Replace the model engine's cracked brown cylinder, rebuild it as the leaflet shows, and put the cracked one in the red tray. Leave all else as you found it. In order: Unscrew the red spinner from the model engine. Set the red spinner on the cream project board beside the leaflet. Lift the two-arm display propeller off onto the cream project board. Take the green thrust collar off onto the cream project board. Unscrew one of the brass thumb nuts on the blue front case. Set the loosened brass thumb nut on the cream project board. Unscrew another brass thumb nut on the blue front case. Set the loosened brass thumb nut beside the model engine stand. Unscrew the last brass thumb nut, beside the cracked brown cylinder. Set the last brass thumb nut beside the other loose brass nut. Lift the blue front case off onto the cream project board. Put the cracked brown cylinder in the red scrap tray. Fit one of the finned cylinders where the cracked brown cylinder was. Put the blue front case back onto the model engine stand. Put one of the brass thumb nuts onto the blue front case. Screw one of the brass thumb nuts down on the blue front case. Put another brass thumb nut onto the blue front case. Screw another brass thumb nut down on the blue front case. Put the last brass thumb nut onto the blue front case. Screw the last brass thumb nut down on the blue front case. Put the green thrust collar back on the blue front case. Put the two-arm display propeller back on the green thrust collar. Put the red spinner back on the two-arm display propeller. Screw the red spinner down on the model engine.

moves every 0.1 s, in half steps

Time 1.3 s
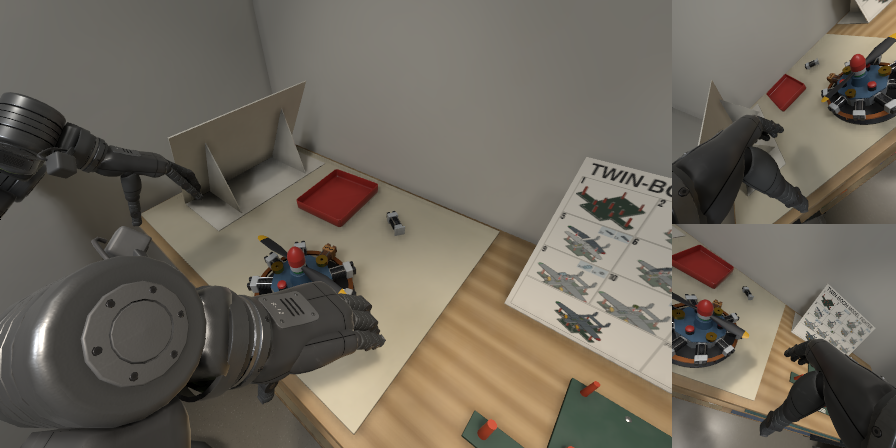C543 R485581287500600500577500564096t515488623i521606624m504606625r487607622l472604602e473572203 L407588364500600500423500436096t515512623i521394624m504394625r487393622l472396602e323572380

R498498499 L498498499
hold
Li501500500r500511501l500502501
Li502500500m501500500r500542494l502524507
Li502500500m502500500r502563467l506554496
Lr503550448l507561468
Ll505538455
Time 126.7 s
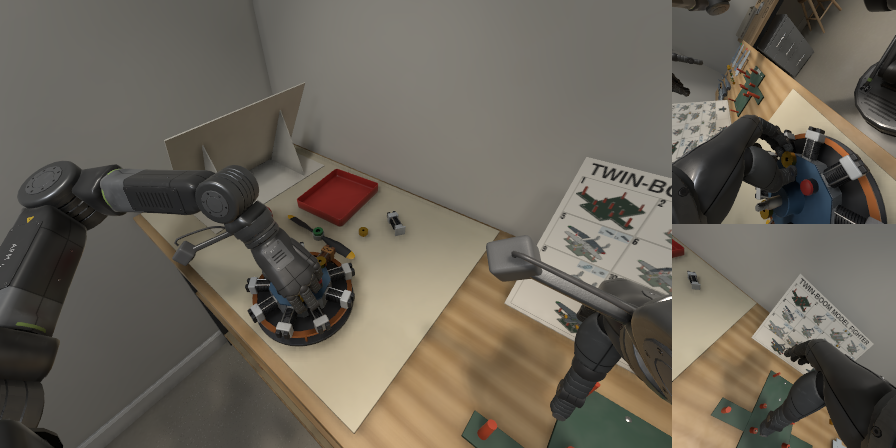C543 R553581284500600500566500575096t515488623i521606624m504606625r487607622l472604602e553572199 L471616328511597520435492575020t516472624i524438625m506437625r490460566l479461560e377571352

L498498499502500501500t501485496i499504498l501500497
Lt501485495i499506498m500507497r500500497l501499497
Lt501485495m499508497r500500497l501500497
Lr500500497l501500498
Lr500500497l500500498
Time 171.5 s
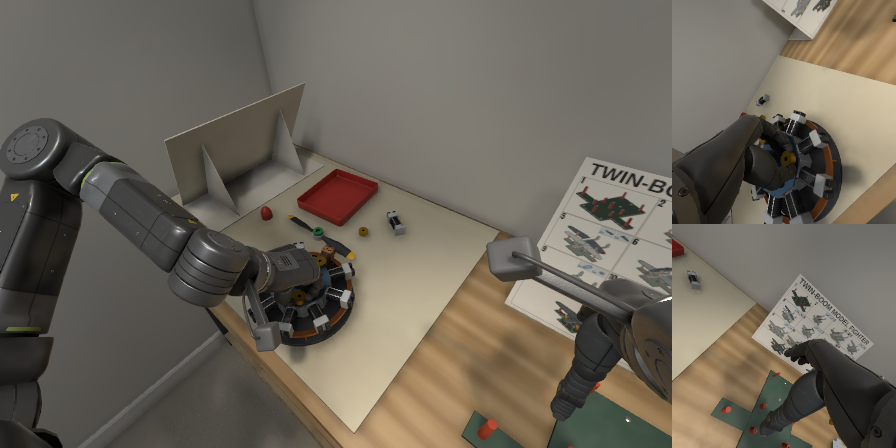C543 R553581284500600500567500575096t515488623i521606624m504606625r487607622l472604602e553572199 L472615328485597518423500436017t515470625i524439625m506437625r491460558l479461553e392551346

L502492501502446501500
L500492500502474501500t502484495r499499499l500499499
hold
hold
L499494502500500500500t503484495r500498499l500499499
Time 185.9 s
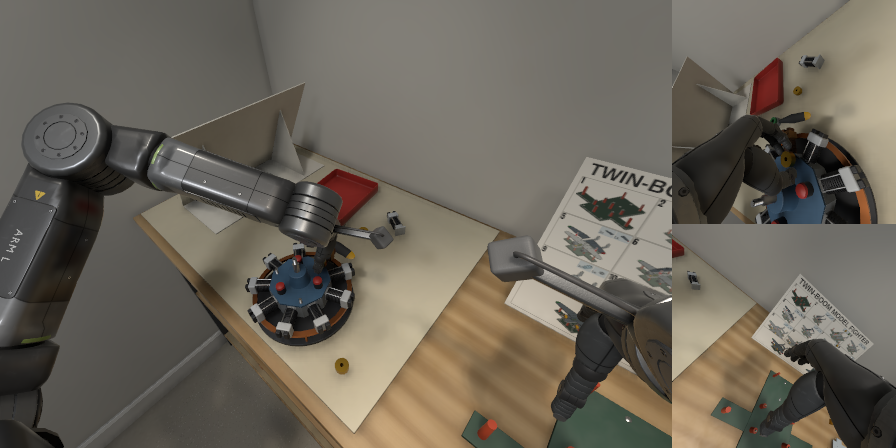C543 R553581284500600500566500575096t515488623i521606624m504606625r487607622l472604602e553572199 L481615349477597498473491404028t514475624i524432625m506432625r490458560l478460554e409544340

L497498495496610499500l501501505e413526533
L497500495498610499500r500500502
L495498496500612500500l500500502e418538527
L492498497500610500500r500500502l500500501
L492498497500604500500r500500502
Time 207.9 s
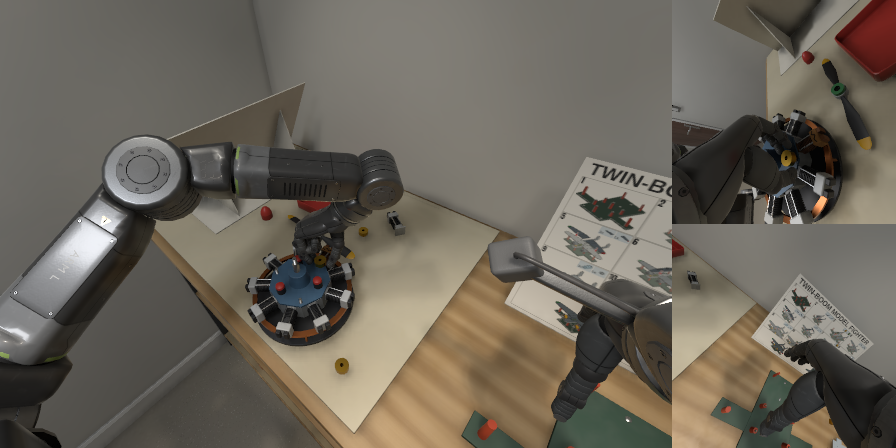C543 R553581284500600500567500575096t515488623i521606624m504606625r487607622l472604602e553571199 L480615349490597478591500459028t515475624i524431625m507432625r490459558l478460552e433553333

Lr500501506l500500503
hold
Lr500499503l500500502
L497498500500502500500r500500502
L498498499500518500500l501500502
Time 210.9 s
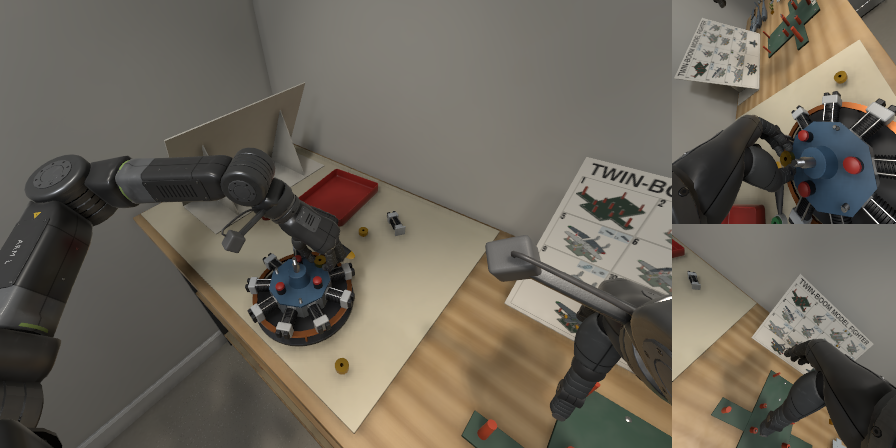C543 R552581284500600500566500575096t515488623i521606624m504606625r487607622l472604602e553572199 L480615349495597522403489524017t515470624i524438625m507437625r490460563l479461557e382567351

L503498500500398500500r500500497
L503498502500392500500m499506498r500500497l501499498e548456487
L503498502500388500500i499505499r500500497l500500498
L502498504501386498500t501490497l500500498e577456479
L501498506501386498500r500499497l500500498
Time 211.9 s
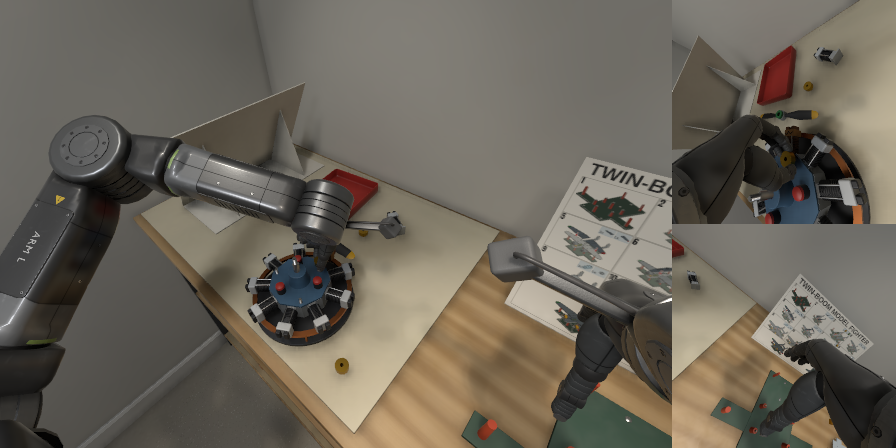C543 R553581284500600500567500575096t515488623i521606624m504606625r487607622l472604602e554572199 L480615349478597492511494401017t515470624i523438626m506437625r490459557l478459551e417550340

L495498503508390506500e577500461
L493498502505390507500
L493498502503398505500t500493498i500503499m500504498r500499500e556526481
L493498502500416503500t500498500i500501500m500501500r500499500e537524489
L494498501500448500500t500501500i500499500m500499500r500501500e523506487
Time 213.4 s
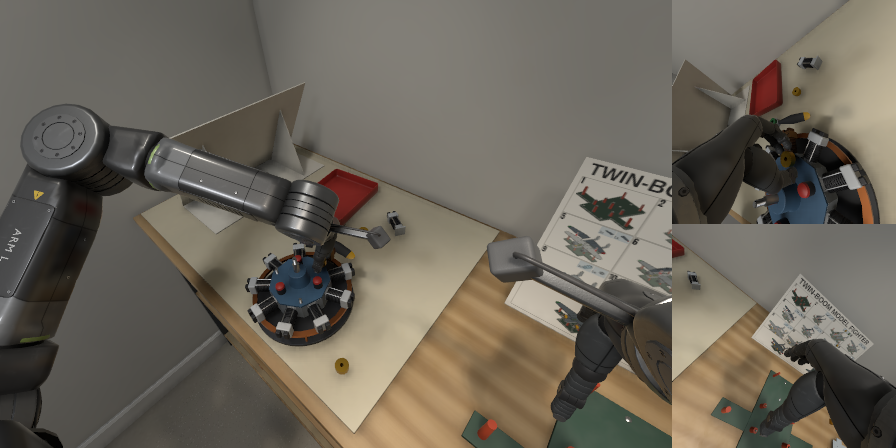C543 R553581284500600500566500575096t515488623i521606624m504606625r487607622l472604602e553572199 L480615349477597498471491405028t515474624i524432626m506431625r490460564l479461557e408545340

L497498495497608500500t500495500i500506500e415522530
L495498496498602499500i500507500m500505500
L495496496500582500500t500501500i500507500m500506500
L496498499500558500500t499501500i500502500m500506500
L497500498500530500500t500495499i499505498m500502499
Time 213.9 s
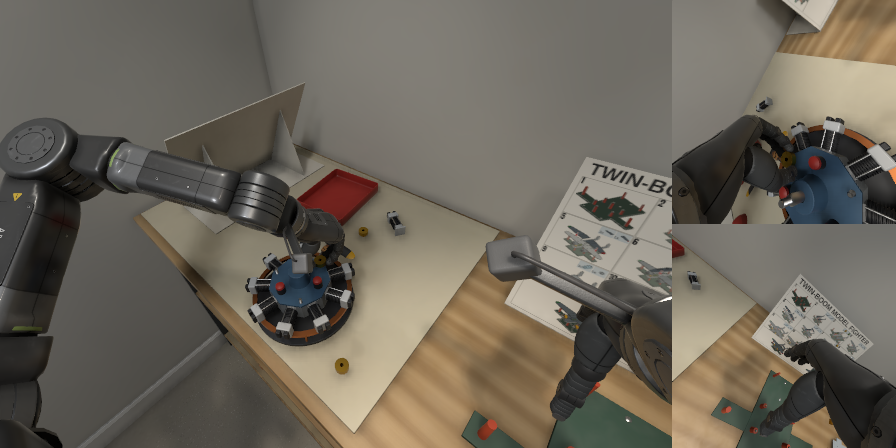C543 R553581284500600500567500575096t515488623i521606624m504606625r487607622l472604602e553572199 L480615349481597514412490453020t516473625i525438627m506438626r490460566l479461560e391551346

Lt500489497i498507497m500503497r500499498l500500498
Lt501484496i498509497m500505497r500500497l501500497
Lt501486496r500500497
Lr500500497l501499497
L498498499500484500500m500506497r500500497e512488494
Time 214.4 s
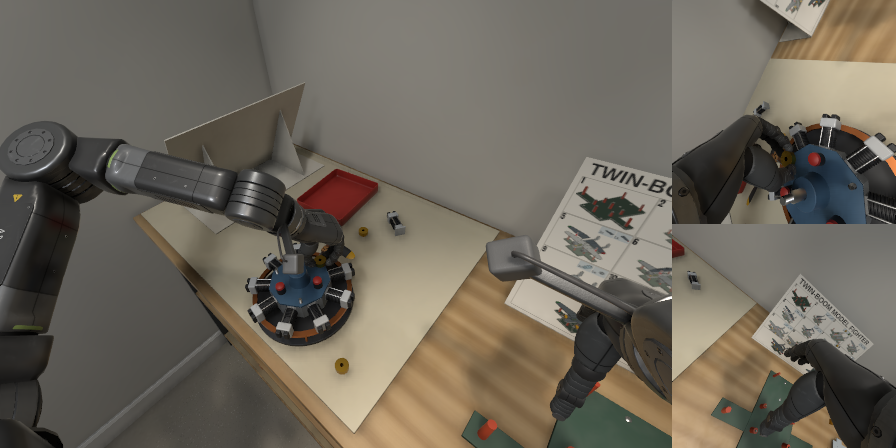C543 R553581284500600500566500575096t515488623i521606624m504606625r487607622l472604602e553572199 L480615349482597515410490457017t515470624i524438626m506438625r490460563l479461557e390552346

L499498502500464500500r500500497l500500498
L499498502499436502500r500500497l500500498
L499498502499412502500e570470476
L499498504503398500500r500499497l500499498
L498498503506392499500e588474465
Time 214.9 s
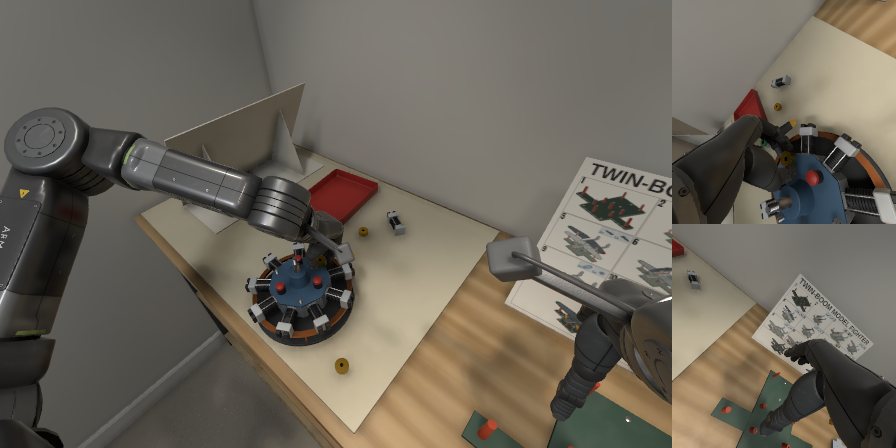C543 R553581284500600500567500575096t515488623i521606624m504606625r487607622l472604602e553572199 L480615349477597502449490414017t515470624i524438626m506438625r490460559l479460553e402546342

L498498503507392501500
L496498502509394502500m499505498r500499499l500499498
L496498502509396505500e585508470
L496498502508394506500t503489497i499508497r500499499
L496498502507394508500r499499499
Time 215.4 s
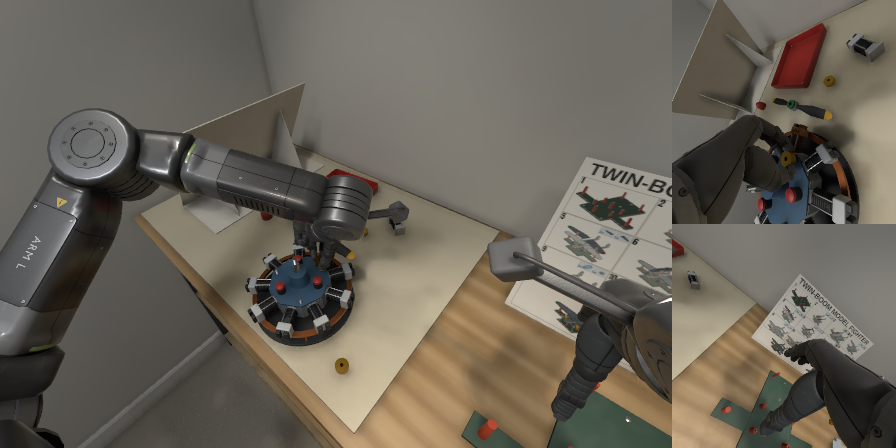C543 R553581284500600500567500575096t515488623i521606624m504606625r487607622l472604602e553572199 L480615349480597488539497408017t514470624i524438626m506438625r490458557l478458551e423546335

L495498503503394505500t503490498m500504499e564534484
L495498503502410504500t501496499i499503499m500502499r500499500
L494498501502432501500t500501500i499500500m500499500r501501501
L496498499502474501500t500501500i499499501
L498498499500518500500t500502500i500498500m500498500
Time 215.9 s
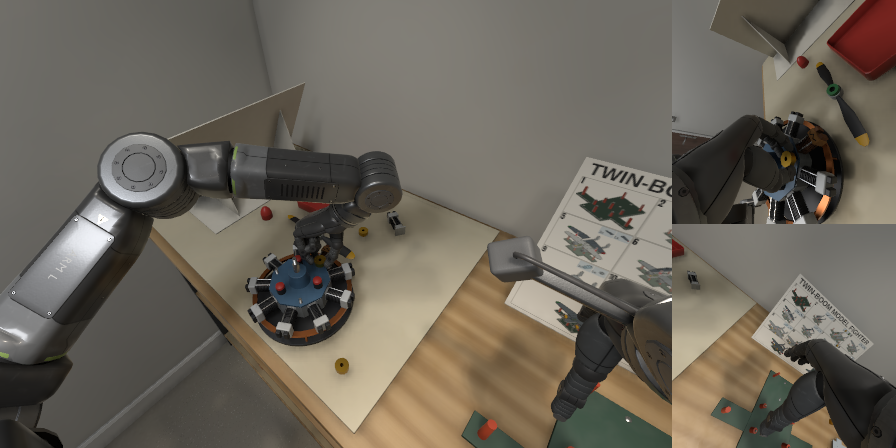C543 R553581284500600500567500575096t515488623i521606624m504606625r487607622l472604602e553572199 L480615350488597479588500452020t514471624i524437626m506437625r491459557l478458551e433552333

L500498497500562497500t500502500i500498500m500498500
L500498497498592496500t500504500i500496500m500496500e458466505
L500498497497608495500t500502500i500497500
L498496499495610493500i500497500r500500501l500501501e432470518
L497498498492608494500t501500500r499501504l500501503
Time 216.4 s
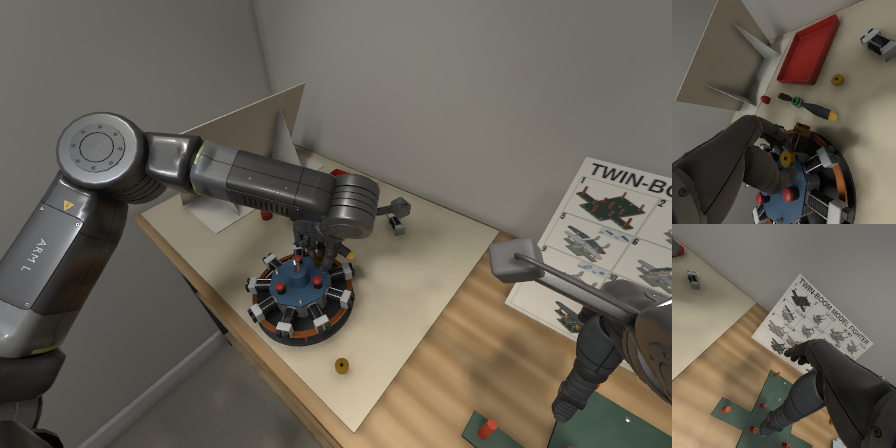C543 R553581284500600500567500575096t515488623i521606624m504606625r487607622l472604602e553572199 L480615349479597489531496405027t514475624i524432626m506433625r491459557l478459551e422545335

L498498496491608495500m500499500l500501503e415492530
L498498496491608498500i499500499r500501506l501501506
L498496496493610499500m501499500l500501504e413514533
L495498496496610499500r500499503l500500503
L495498496497610500500r500500502l500500502e412532530
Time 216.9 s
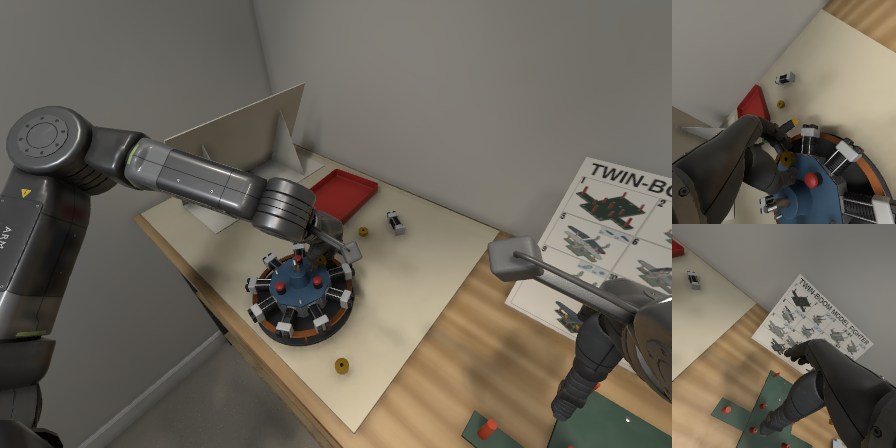C543 R553581284500600500566500575096t515488623i521606624m504606625r487607622l472604602e553572199 L480615349477597505439490421028t515475624i523432625m506432625r490460564l478460557e400547343

L494500495500610500500
L495498496500608500500
L494498498498602499500r500500501e443548521
L494498498498600499500l501501501
L494498498500596500500t500496500i500504500m500505500e471560520
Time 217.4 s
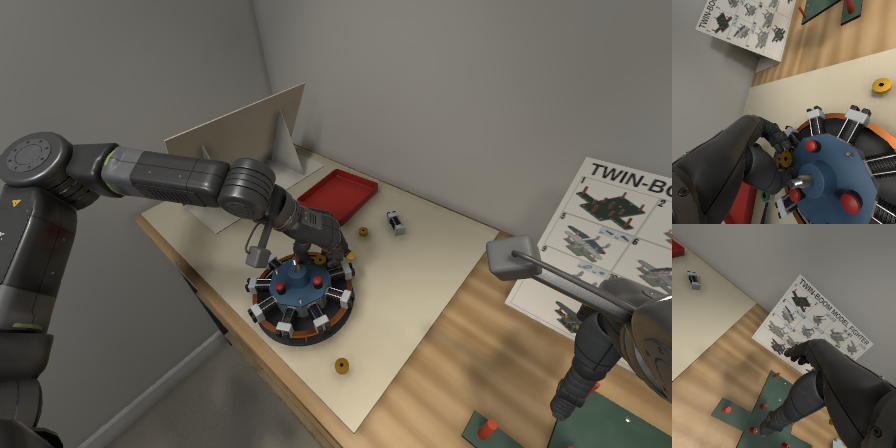C543 R553581284500600500566500575096t515488623i521606624m504606625r487607622l472604602e553572199 L480615349490597521401490501028t515475624i523432625m507432625r490460566l479461559e383558349

L493500499500596500500
L494500501500590500500t500496500i500504500m500505500
L496498499500576500500t500496500i500504500
L497498498500548500500i500499500m500499500
L497498498500502500500t500497499i500501499m500502499
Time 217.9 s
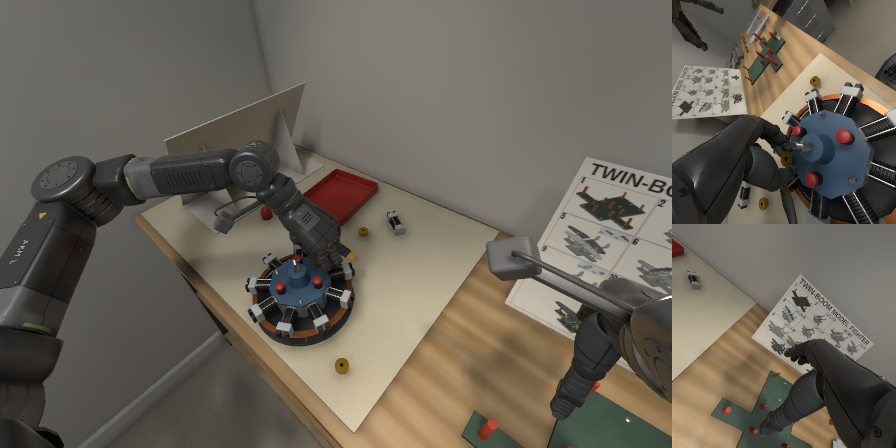C543 R553581284500600500567500575096t515488623i521606624m504606625r487607622l472604602e553572199 L480615349505597522422490562020t515471624i524436626m507436625r490460566l479461560e383569352

L500498497500458500500t501492498i499504499m499505498r500500498l500499498
L501498498502426501500t501487496i499507498m499508497r500500497l500500497
L503498500500410500500e497456488
L503498500500404500500i499507498m500508497r500500497l501500497
L503498500500402500500t502492498i499505499m500505499r500500497
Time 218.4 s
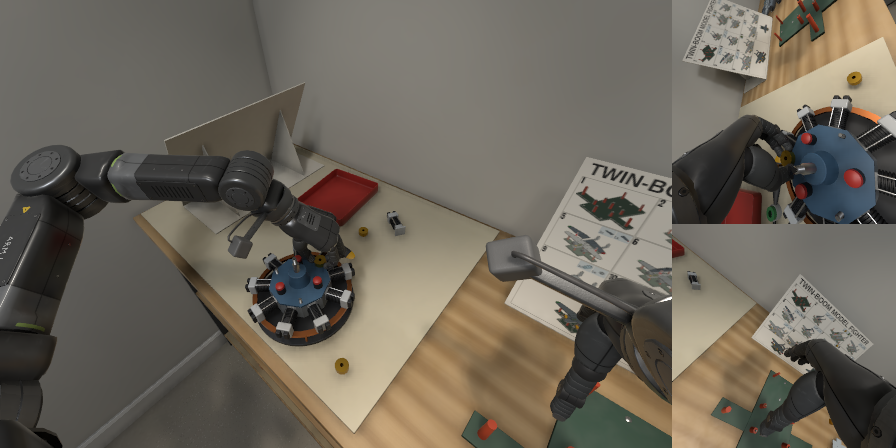C543 R553581284500600500567500575096t515488623i521606624m504606625r487607622l472604602e553572199 L480615349492597521401490510017t515469624i524436625m506437625r491460563l479461556e382562350

L503498500500398500500r500500497l501499498e544450483
L503498502500394500500r500500497l500500498
L502496504500390500500m500505498l500500498e573450476
L500496503500388500500t501492498r500499497l500500498
L500496503503388500500
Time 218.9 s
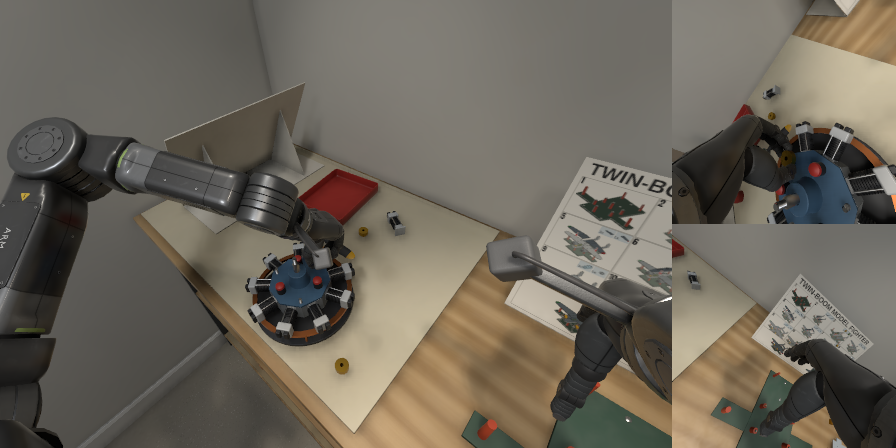C543 R553581284500600500567500575096t515488623i521606624m504606625r487607622l472604602e553572199 L480615349478597506433489427018t516470624i523436625m506438625r491460559l479460553e397550345

L500498503506388499500t500490497r499499498l500499499e590476469
L498498503507388501500t500488497i499506499m500505498r499499499l500499499
L498496503510390503500t500487496i499507498m500506498e589486461
L498496503509390505500r500498499l500499499e589496461
L498496503511388506500t500492498i500505499m500504499
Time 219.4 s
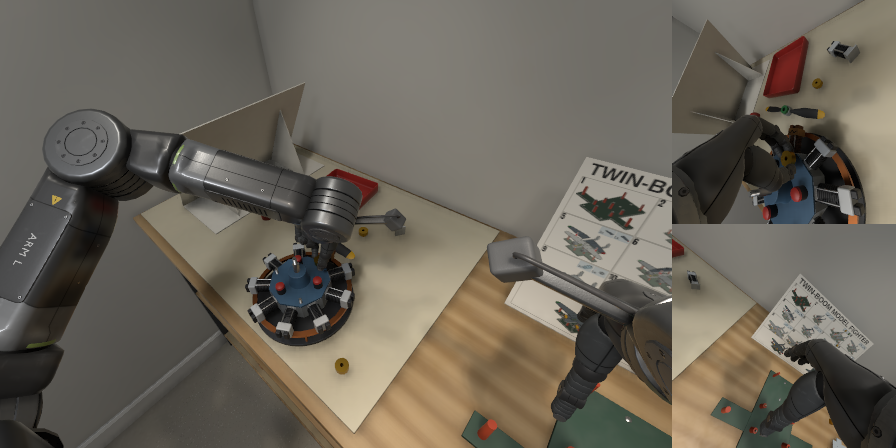C543 R553581284500600500567500575096t515488623i521606624m504606625r487607622l472604602e553572199 L480615349479597490523495403017t515469624i523437625m506438625r490459557l479459551e420546337

L495496503506388505500t500490497m500504498
L493498502503392505500t501489497m500505498e561534484
L493496502502410504500t501487496i499507498m500506497
L493496502502432501500e530516491
L494498501500462500500
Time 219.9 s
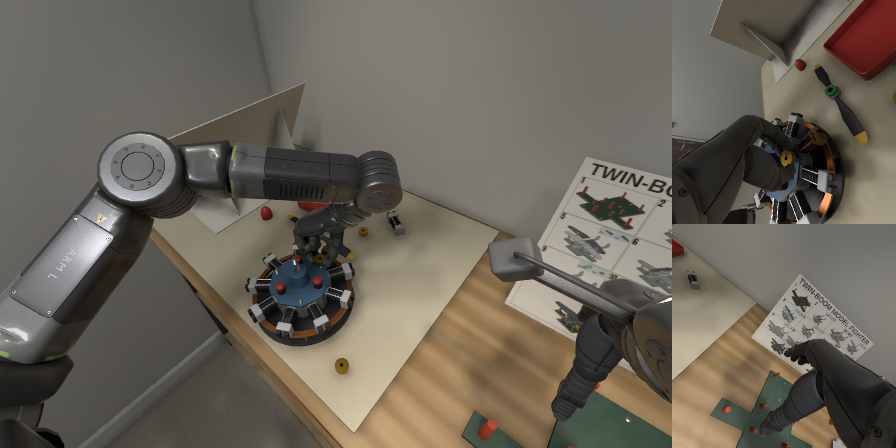C543 R553581284500600500566500575096t515488623i521606624m504606625r487607622l472604602e553572199 L480614350488597479588500453017t515469624i524437625m506438625r490458556l478459551e432552333

hold
L497498500500498500500t501490497i498505498m500505498
Lt500492498i498504498m500504498
hold
L496492499
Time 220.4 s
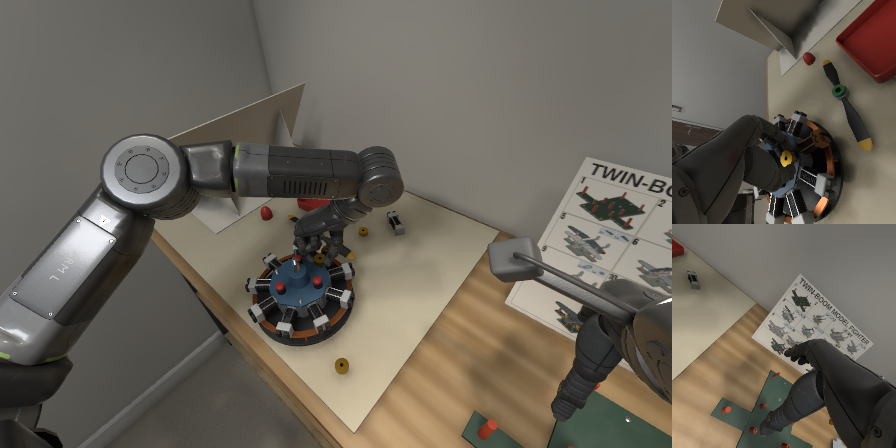C543 R553581284500600500567500575096t515488623i521606624m504606625r487607622l472604602e553572199 L480614350490597478591500459018t515470624i523436625m506438625r490458556l478459551e433552333

L496482499e506484487
L499470494500504500500e506476479
L508464483500512500500e509476476
L522468466500526500500e515478471
L535478446500540500500e522480466
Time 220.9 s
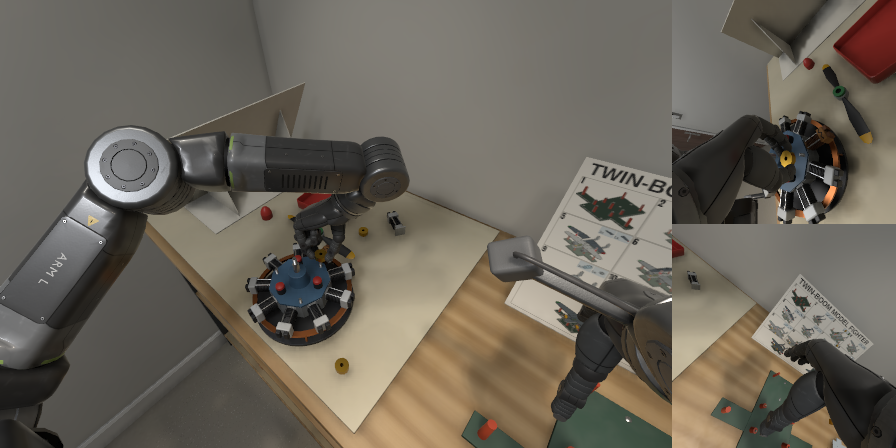C543 R553581284500600500567500575096t515488623i521606624m504606625r487607622l472604602e553572199 L482608347488597479587500451018t515470624i523436625m506438625r490458556l478459551e435547328

L545488431500550500500e528482461
L551498423500556500500e529486460
L552514421500558500500e532500466
L552530421498558499500e533526488
L547546428498554499500e535550504
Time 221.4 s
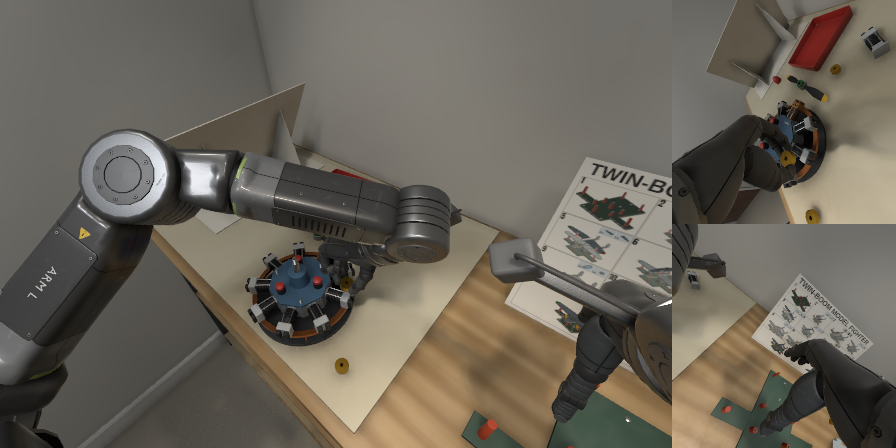C543 R553581284500600500566500575096t515488623i521606624m504606625r487607622l472604602e553572199 L495610328479597487555500416018t515470624i523436625m506438625r490458556l478459551e442546320

L541560435498548499500t501490497i500505499e533570516
L530570450501538498500t501489497m500505498e533576516
L520574465501526498500e526582518
L512568479500514497500i499506498e519576518
L503554490498506499500e514566514
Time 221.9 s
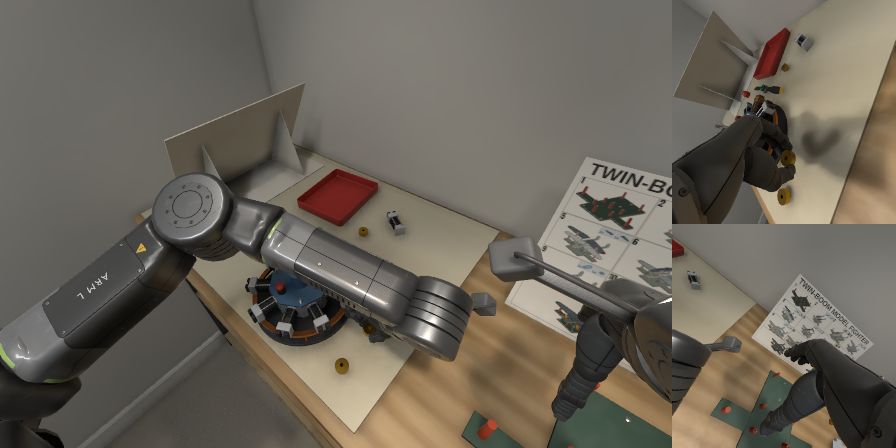C543 R553581284500600500566500575096t515488623i521606624m504606625r487607622l472604602e553572199 L503627317477597493527500404017t515469624i524436625m506438625r490458556l478459551e449564324

L498538499e509554512
L497520500t501492498i499504499m500504499e504536508
L497512500t501495499i499502499m500502499e502522504
Lt500499500i500501500m500501500
Lt500501500i500499500m500499500
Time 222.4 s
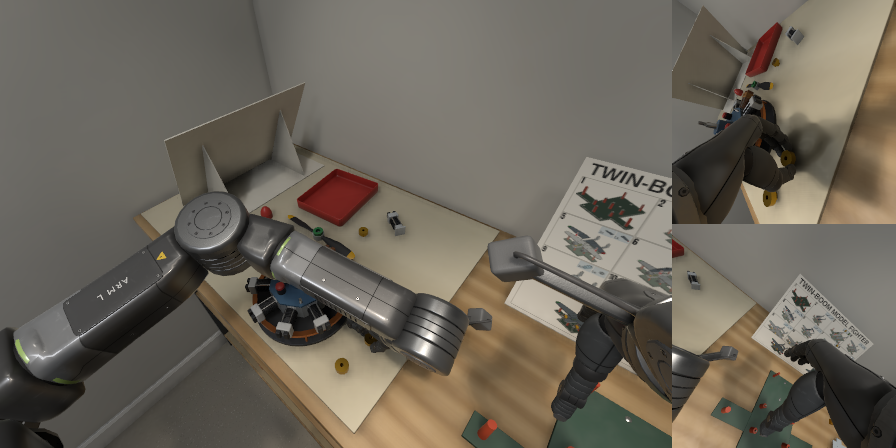C543 R553581284500600500566500575096t515488623i521606624m504606625r487607622l472604602e553572199 L503633316477597493527500404018t515470624i524436625m506437625r490458556l478459551e450572326

Lt500501500i500499500m500498500
Lt500502500i500498500m500498500
Lt500503500i500497500m500497500
Lt500508500i500492500m500491500r500502502l500501502
Lt500508500m500491500r500502506l500502505
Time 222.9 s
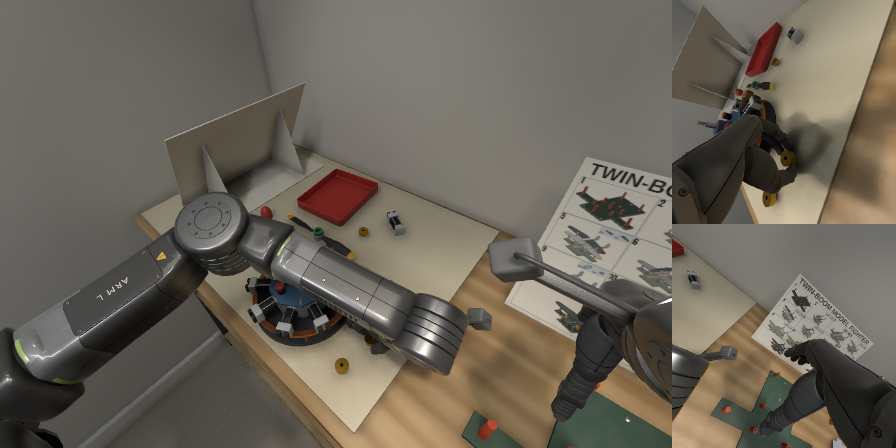C543 R553581284500600500567500575096t515488623i521606624m504606625r487607622l472604602e553572199 L503633316477597493527500404028t514474624i524431625m506432625r490458557l478459551e450572326

Li500495500l500501504
hold
Lr500500502l500500502
Lt501501500i500499500r500500502
Lr500500502
Lr500500502l501500502
Lr500500502
Lr500500502
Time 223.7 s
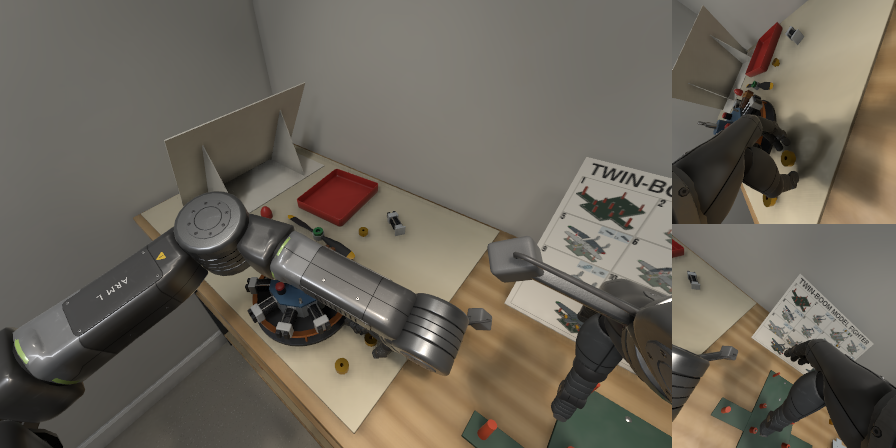C543 R553581284500600500566500575096t515488623i521606624m504606625r487607622l472604602e553572199 L503633316477597493527500404040t515481624i524426625m506426625r490460566l479460558e450572326

Ll500500501
hold
L496488499l500501501
L496476499
L497452500e495464493
L493434502501502498500t500503500i500498500m500497500e489444491
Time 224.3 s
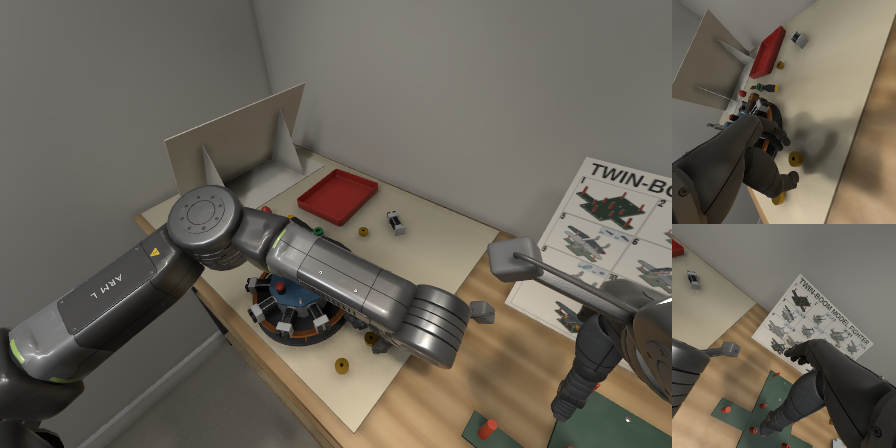C543 R553581284500600500567500575096t515488623i521606624m504606625r487607622l472604602e553572199 L503629316477597493527500404040t515481624i524426625m506426625r490460566l478461560e449569326

L484418510501508496500i500497500e472428501
L468414521502516494500e449410506
L450416534502526491500e422392512
L437420542501534488500e397396521
L426434549500538487500e377420533
